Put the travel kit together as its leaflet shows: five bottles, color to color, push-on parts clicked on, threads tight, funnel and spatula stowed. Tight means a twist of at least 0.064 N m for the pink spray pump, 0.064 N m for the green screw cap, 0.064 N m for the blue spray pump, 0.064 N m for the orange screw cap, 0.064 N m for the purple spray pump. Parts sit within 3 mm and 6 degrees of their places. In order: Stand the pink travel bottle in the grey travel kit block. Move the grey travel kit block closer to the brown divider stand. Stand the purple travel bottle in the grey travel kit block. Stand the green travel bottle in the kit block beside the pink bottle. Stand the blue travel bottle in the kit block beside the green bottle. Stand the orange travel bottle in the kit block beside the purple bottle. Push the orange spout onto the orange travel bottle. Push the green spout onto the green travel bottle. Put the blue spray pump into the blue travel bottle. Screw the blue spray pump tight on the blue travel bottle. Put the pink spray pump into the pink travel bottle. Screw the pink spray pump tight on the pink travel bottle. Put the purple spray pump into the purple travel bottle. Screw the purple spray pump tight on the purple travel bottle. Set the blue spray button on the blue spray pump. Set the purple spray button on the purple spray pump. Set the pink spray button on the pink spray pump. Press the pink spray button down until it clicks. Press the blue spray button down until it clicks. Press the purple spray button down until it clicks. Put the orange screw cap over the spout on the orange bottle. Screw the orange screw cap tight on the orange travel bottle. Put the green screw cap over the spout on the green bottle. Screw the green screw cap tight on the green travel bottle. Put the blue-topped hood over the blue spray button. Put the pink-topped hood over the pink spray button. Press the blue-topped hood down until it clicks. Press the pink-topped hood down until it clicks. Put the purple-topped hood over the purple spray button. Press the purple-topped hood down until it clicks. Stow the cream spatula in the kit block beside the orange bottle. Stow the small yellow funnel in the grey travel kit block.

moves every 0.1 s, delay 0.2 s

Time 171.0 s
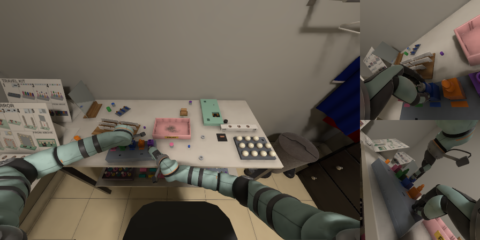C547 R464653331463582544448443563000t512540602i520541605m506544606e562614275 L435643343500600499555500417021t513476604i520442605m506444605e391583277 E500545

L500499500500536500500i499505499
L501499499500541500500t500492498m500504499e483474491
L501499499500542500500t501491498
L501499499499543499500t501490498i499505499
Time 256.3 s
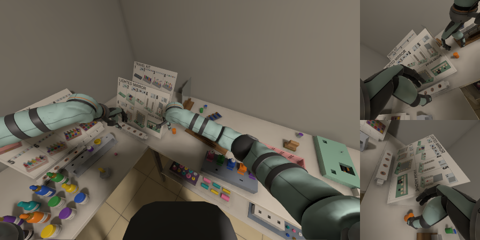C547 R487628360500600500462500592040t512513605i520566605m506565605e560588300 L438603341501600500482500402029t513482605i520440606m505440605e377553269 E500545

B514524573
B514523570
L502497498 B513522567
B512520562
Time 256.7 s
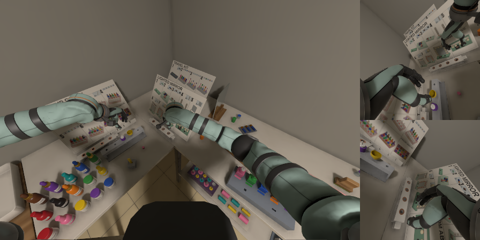C547 R488628360500600500462500592040t512513605i520566605m506565605e558588302 L438604341500600500482500402029t513482605i520440606m505440605e376553266 E500545

B512518556
B511516551
B509515545
B508513538
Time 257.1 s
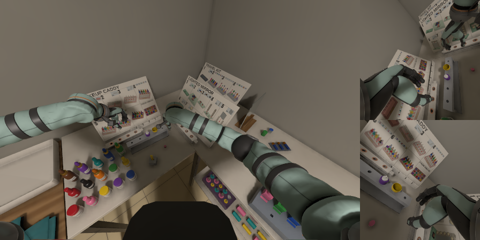C547 R488628361500600500462500592040t512513605i520566605m506565605e561588301 L438603341500600500482500402029t513482605i520440606m505440605e378553269 E500545

B507510531
B505507525
B503505518
B502503510
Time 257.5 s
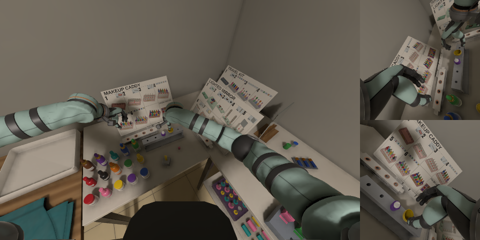C547 R488628361501600500462500592040t512513605i520566605m506565605e561588300 L438603341500600500482500402029t513482605i520440606m505440605e378553269 E500545

hold
hold
hold
hold
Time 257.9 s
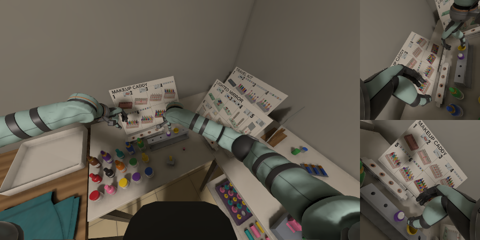C547 R488628361500600500462500592040t512513605i520566605m506565605e561588301 L438603342500600500482500402029t513482605i520440606m505440605e378553269 E500545

hold
R500506498
R500514497
R500515497
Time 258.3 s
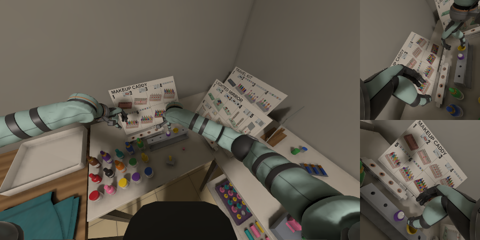C547 R487628361500600500462500592040t512513605i520566605m506565605e560588301 L438603342500600500482500402029t513482605i520440606m505440605e378553269 E500545

R500513497
R500507497
R500501498
hold
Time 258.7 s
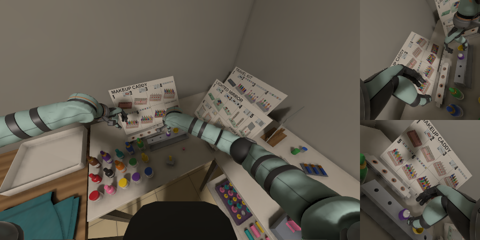C547 R487635360500600500462500592040t512513605i520566605m506565605e560591299 L438603342500600500482500402029t513482605i520440606m505440605e378553269 E500545

hold
hold
R502505499500499501500
R503513499
R502516499
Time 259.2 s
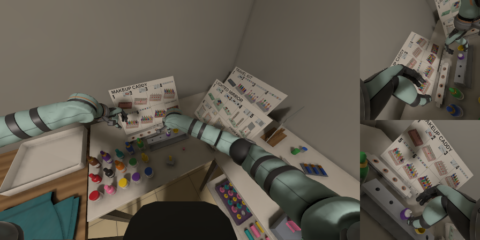C547 R487636360500600500462500592040t512513605i520566605m506565605e559591299 L438603342500600500482500402029t513482605i520440606m505440605e378553269 E500545

R501518499
R501516498501500500500
R501512499
R501506499
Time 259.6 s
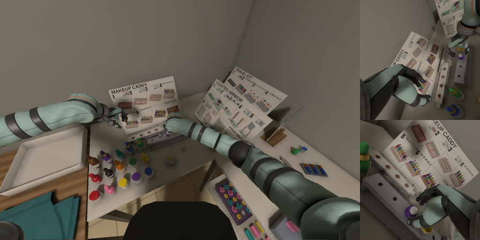C547 R487643360500600500461500592040t512513605i520566605m506565605e559593297 L438603342500600500482500402029t513482605i520440606m505440605e378553269 E500545

hold
hold
Rt500504500i500497500m500497500
Rt500506500i500495500m500495500
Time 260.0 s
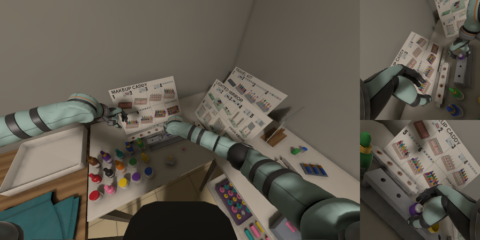C547 R487647360500600501461499592040t512513605i520566605m506565605e558594296 L438603342500600500482500402029t513482605i520440606m505440605e378553269 E500545

Rt500506500i500495500
Rt500506500i500495500m500495500
Rt500505500i500495500m500495500
Rt500505500i500495500m500495500
Rt500505500i500494500m500495500
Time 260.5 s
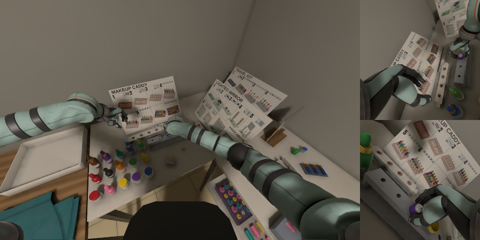C547 R487647360500600501461499592029t513519605i520560605m506560605e558594296 L438603342500600500482500402029t513482605i520440606m505440605e378553269 E500545

Rt500500499i500494500m499500500
Rt500505498i499498499m500499499
Rt501510498i499498499m500497499
Rt501512497i499497498m500496498
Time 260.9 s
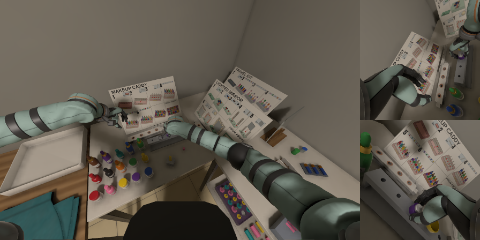C547 R487647360500600501461499592023t512520605i521555606m505556605e558594296 L438603342500600500482500402029t513482605i520440606m505440605e378553269 E500545

Rt501508498i500497499m500497499
Ri499496499m500496499
hold
hold
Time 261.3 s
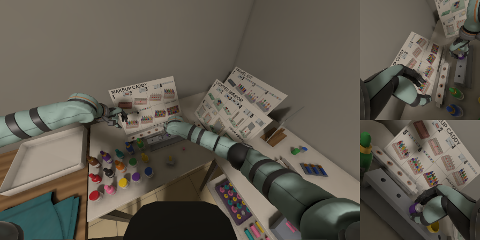C547 R487647360500600500461499592021t513523604i520556605m505557605e558594296 L438603342500600500482500402029t513482605i520440606m505440605e378553269 E500545

R501489499t501508499i500495499
R501478499t501509498
R501467499
R501458499e506486510
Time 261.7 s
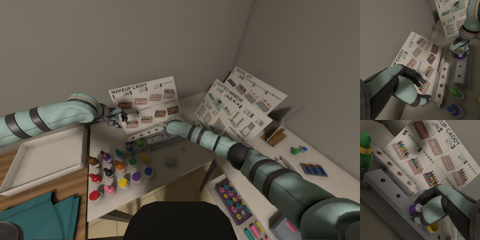C547 R487645360500600500461499592021t513522604i520556605m506556605e558594297 L438603342500600500482500402029t513482605i520440606m505440605e378553269 E500545

R501452499t501510498m499495498
R501448499i499495499
R501447499
R503449498m500495498
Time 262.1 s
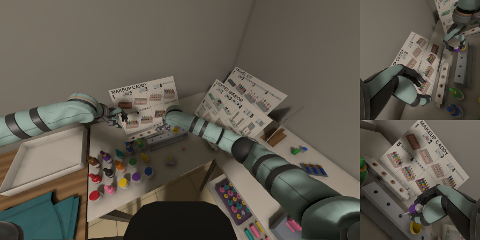C547 R487628360499600501461499592021t513523604i521556605m505556605e561589300 L438603342500600500482500402029t513482605i520440606m505440605e378553269 E500545

R514458496500501500500t501511497
R526469494500502500500
R539483492499503500500e532499499
R548495490499504500500
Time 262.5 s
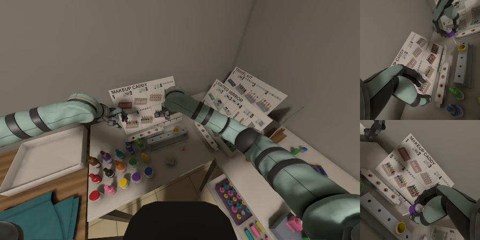C547 R490607359499600501461499592021t513523605i520556605m505556605e564582304 L438603342500600500482500402029t513482605i520440606m505440605e378553269 E500545

R551500488500504500500
R552500488500504500500
R552500488499504499500
R551500488499504499500
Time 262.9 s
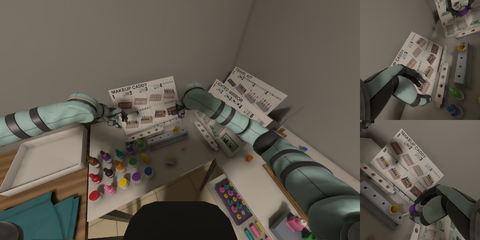C547 R508603355499600501466499594021t513523604i520556606m505556605e580584301 L438603342500600500482500402029t513482605i520440606m505440605e378553269 E500545

R551501488499504500500
R551501488499504500500
R552500489499504499500
R552500489499504499500
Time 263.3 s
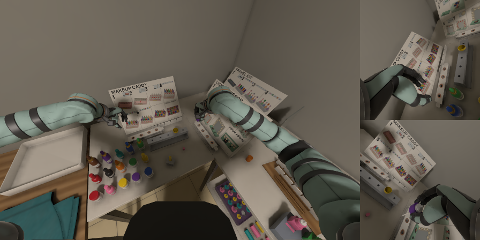C547 R531603350499600501472499596021t513523604i520556606m505556605e599585293 L438603342500600500482500402029t513482605i520440606m505440605e378553269 E500545

R551500488499504500500
R550500488500504500500e531496468
R545500489500503500500e525496470
R539499491499503499500e521493474
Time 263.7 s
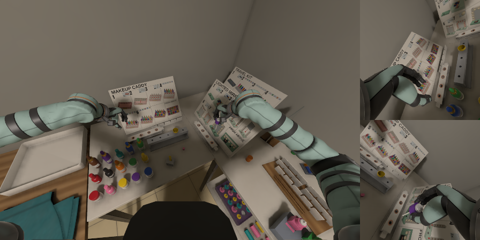C547 R556603345499600500478500598021t513523604i520556606m505556605e619583276 L437603342500600500482500402029t513482605i520440606m505440605e377553269 E500545

R530499493
R520499495500502500500
R509499497
R502499499
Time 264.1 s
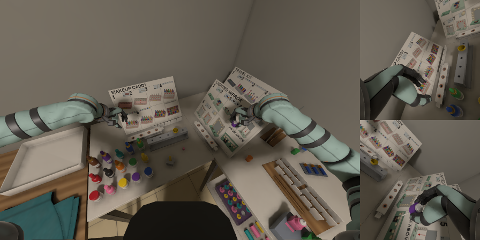C547 R570604342500600500481500598021t513523604i520556606m505556605e625581269 L437603342500600500482500402029t513482605i520440606m505440605e377553270 E500545

R500499499500500499500
hold
hold
B499500495
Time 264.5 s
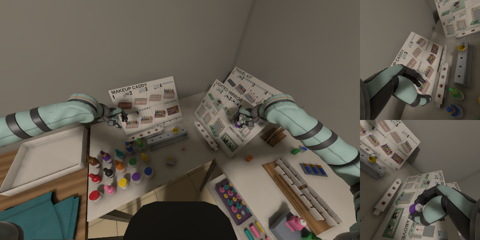C547 R573604342500600500483500599021t513523604i520556606m505556605e626580266 L437603342500600500482500402029t513482605i520440606m505440605e377553270 E500545

B497499485
B495498474
B492497465
B490496456
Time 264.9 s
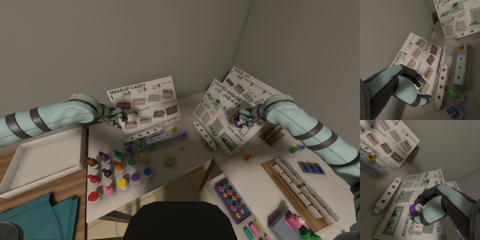C547 R573604341500600500483500599021t513523604i520556606m505556605e627580266 L438604342500600500482500402029t513482605i520440606m505440605e378553269 E500545

B489496447
B488496440
Rt501510497i499494498 B486495434
B485495429
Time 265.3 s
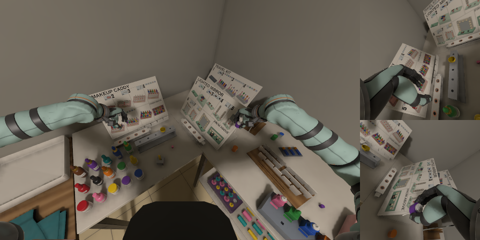C547 R573604341500600500483500599021t513523604i520556606m505556605e627580263 L437603342500600500482500402029t513482605i520440606m505440605e379553272 E500545

R500498499 B484495425
B484494423
B483494423
B483495424
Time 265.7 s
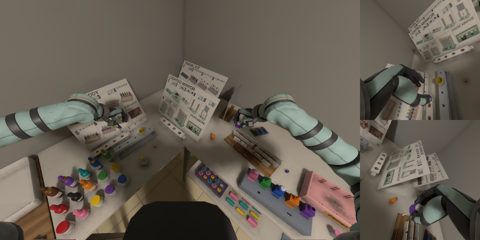C547 R573604341500600500483500599021t513523604i520556605m505556605e628580262 L437603342500600500482500402029t513482605i520440606m505440605e379553272 E500545

B484495426
B485495429
B486495434
B488496441
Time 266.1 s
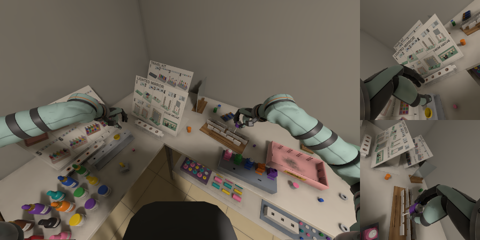C547 R573604342500600500483500598021t513523604i520556605m505556605e626580267 L437603342500600500482500402029t513482605i520440606m505440605e377553270 E500545

B490496449
B491497457
B493497466
B495498476
